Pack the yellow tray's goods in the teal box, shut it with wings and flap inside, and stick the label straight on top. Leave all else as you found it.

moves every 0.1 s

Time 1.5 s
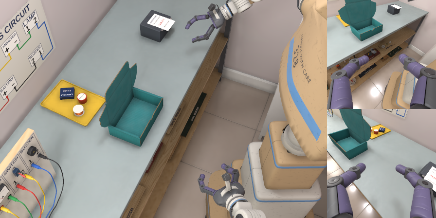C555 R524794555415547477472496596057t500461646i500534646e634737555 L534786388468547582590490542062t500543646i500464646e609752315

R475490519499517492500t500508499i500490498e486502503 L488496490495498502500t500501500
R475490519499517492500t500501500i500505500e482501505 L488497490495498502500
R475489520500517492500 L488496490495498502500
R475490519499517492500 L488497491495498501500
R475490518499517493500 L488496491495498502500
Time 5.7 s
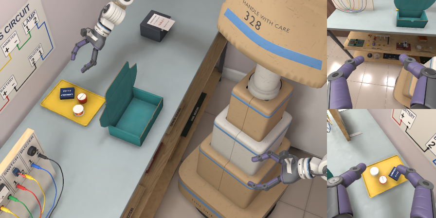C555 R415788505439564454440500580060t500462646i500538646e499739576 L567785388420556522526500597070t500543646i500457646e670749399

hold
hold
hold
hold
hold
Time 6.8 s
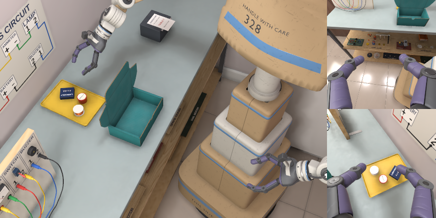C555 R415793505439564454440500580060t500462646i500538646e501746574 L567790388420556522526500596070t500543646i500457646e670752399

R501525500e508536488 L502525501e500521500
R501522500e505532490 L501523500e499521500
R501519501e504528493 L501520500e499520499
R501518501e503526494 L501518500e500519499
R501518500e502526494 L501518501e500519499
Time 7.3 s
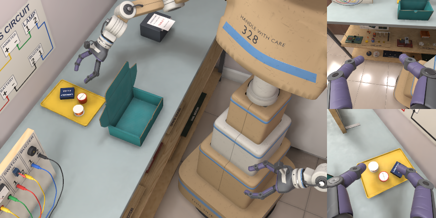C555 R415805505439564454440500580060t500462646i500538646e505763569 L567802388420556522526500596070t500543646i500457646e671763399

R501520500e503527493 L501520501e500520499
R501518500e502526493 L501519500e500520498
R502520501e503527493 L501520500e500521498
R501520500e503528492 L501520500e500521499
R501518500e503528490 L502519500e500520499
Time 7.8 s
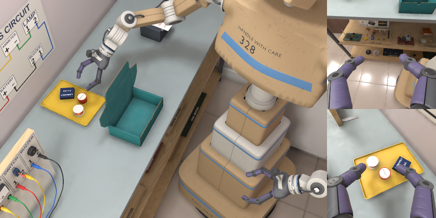C555 R415817505439564454440500580060t500462646i500538646e506777566 L567814388420556522526500596070t500543646i500457646e671774398

R501514501e501526491 L501515500e500519497
R501507500e501520492 L501508501e500513497
Re500510493
hold
L501499500
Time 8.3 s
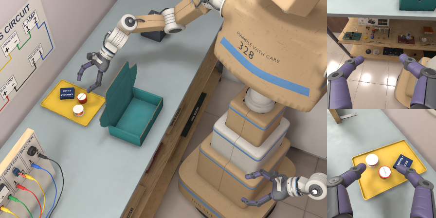C555 R415820505439564454440500580060t500462646i500538646e507786562 L567817388420556522526500596070t500543646i500457646e672780398

hold
hold
R496515500500497500500
R491530500500494500500
R489534501500493500500
R491534501500493501500
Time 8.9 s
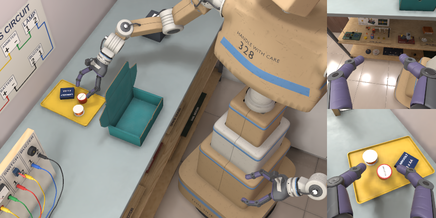C555 R412828505442565451436501577060t500462646i500538646e504785560 L567817388420556522526500596070t500543646i500457646e671780398

R495530500
R499525501t500506500i500494500
R501516500t500501500i500498500
R502509500t500506499i500491499
R502503500t500505500i500495500
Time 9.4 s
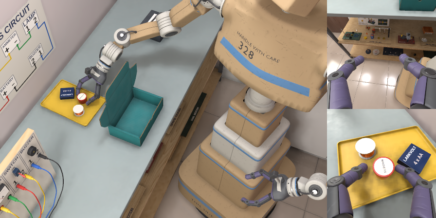C555 R410842505444564448432500573052t500465646i500534646e502785556 L567817388420556522526500596070t500543646i500457646e671780398

hold
Rt500504501i500496501
Rt500504500
Rt500505500i500495500
Rt500505500i500495500
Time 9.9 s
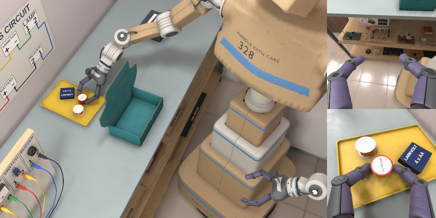C555 R410843505444564448432500573039t500472646i500528647e502785556 L567817388420556522526500596070t500543646i500457646e671780398

Rt500504499i500493498
Rt500509497i500486496
Rt500513495i500479493
Rt500513496i500481494
Rt500513496i500479493
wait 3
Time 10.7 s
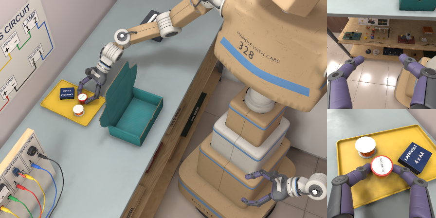C555 R410843505444564448432500574035t500474646i500526646e502785556 L567817388420556522526500596070t500543646i500457646e671780398

Re495495505
Re493492509
R503489503
R507472506
R514463511500499500500
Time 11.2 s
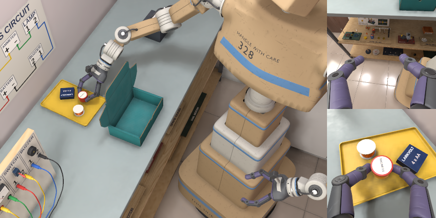C555 R411837506443564448432500574035t500474646i500526646e502783562 L567817388420556522526500596070t500543646i500457646e671779398

R522469516500497500500
R531481522499496501500e522494532
R539491527498495501500
R545497531498493501500
R546499532498493501500e541497525
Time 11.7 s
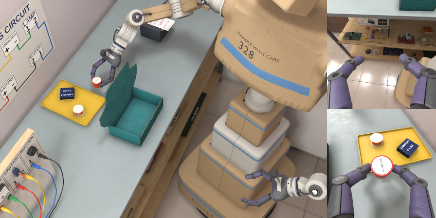C555 R426829516446563444428500569035t500474646i500526646e517780579 L567817388420556522526500596070t500543646i500457646e671779398

R545499531498494501500
R547499531498493501500
R547499527498493502500
R547498520498493502500
R549497511498493501500
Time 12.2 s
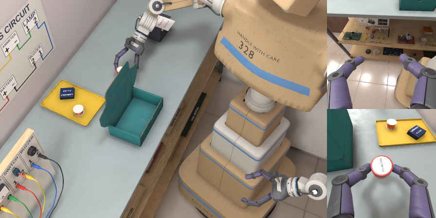C555 R454828532452560435419500559035t500474646i500526646e539776589 L567817388420556522526500596070t500543646i500457646e671780398

R549496501498493501500
R548495492498493501500
R547494484498492501500
R541493476498493501500
R532493468
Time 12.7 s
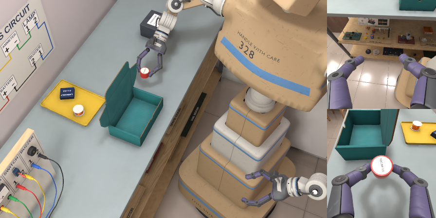C555 R478826526460557428413500549035t500474646i500526646e558772589 L567817388420556522526500596070t500543646i500457646e671780398

R520493461
R507493454499501500500
R496493451500504499500
R488494449501507499500
R482496452502511499500e486530464
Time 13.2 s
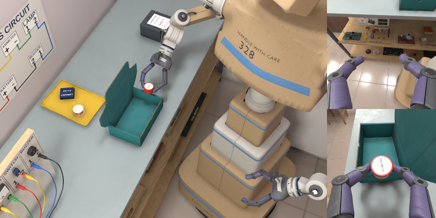C555 R481823501456557431415500553035t500474646i500526646e559784577 L567817388420556522526500596070t500543646i500457646e671780398

R477498454502514498500e488532452
R472499456502515498500
R469499455503516498500
R471498458503516498500
R475499461502514498500e503507427
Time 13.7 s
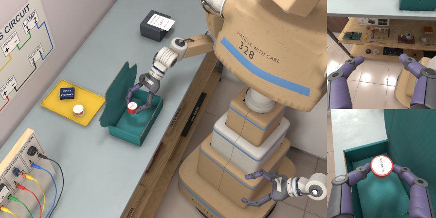C555 R465823476442562447433500574035t500474646i500526646e555798542 L567817388420556522526500597070t500543646i500457646e671780398

R479500467502512498500e488503451
R487501482502508498500e486501475
R495501497502504499500e493500492
hold
hold
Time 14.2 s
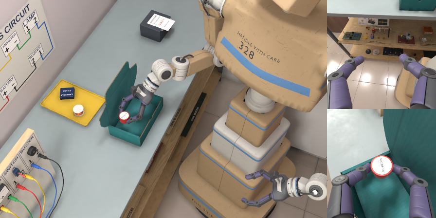C555 R459823467438565455442501581035t500474646i500526646e551799529 L567817388420556522526500596070t500543646i500457646e671779398

hold
hold
R499500502
R498500503
hold
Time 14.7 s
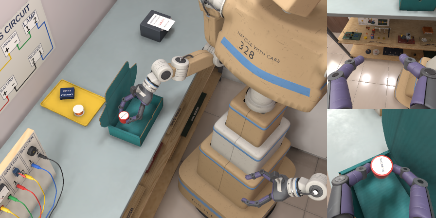C555 R458823468438565456442500581035t500474646i500526646e551799529 L567817388420556522526500596070t500543646i500457646e671779398

hold
hold
R499515503
R499531504
R499538503
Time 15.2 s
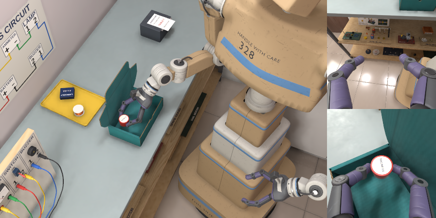C555 R458832468438565456442500581035t500474646i500526646e552799530 L568817388420556522526500596070t500543646i500457646e671779398

R500537502
R501528502
R501514501t500510497i500485496
R500506501t500503499i500495499
Rt500499500i500501500
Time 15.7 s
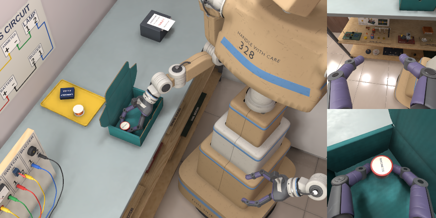C555 R458843468438564456442500581037t500473646i500527646e551799531 L567817388420556522526500596070t500543646i500457646e671779398

Rt500497500i500503500
Rt500495500i500505500
hold
hold
hold
Rt500499500
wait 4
R501498501
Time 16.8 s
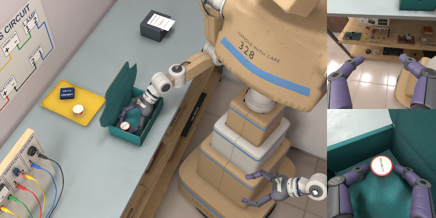C555 R458843468438565456442500581048t500467646i500532646e551799531 L567817388420556522526500596070t500543646i500457646e671779398

hold
hold
hold
R500480501
R500461501
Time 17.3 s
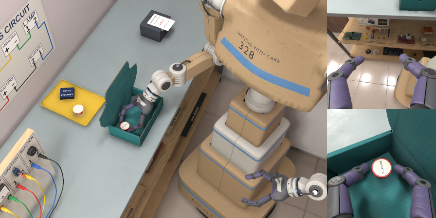C555 R458837468438564456442500582048t500467646i500532646e552799531 L567817388420556522526500596070t500543646i500457646e671779398

R502455503
R504460506t500494500i500507500e499501503
R512471517499504502500t500489500i500511500e505500518
R521483530499508503500e520496526
R527494539499510503500e531491531
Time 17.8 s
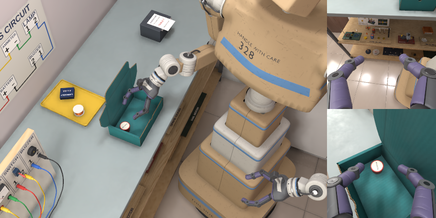C555 R465822477433562460448500586068t500457646i500541646e557798537 L567817388420556522526500596070t500543646i500457646e671780398

R531499543498512503500e534486535
R531502545498512503500e536482536
R530502547499512503500e535477537
R524503548499511503500e528474538
R519504550499510503500e522472539
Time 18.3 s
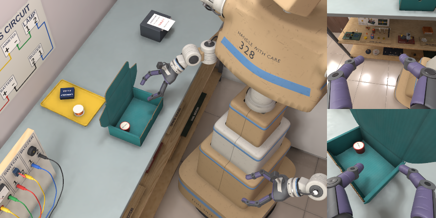C555 R480823502423558473467500594070t500456646i500543646e574787557 L568817388420556522526500596070t500543646i500457646e671779398

R512504552499508502500e513472541
R506504553500507501500e504472542
R496505549500506501500
R486506544500505501500
R475506538501503499500
